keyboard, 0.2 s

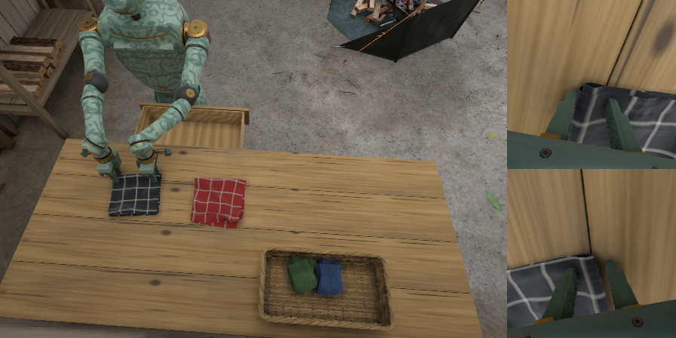R -571 1104 561, 1 99 -16, -5 16 99, 35. L -408 1103 563, 0 99 -13, 5 -12 -99, 36. Base. Camera 1900, 1 88 48, 100 -1 0

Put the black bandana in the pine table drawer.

R> r1 x4 L> r1 w1 x4
